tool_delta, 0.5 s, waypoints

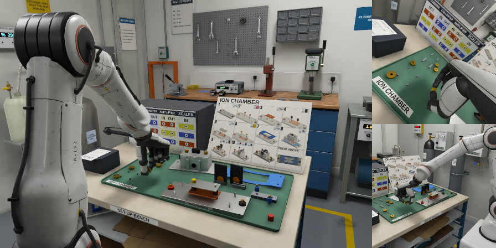R -155 454 932, 0 100 0, 27 0 96, 2, tips 25 50 154, 26 82 156, 9 63 96, -14 59 86, -31 57 78. Base. Camera 491, -1 27 96, 100 3 0

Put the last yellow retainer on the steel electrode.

R386461471500500500499t500503499i500498499m500500498r500501498l501500499 B500500500
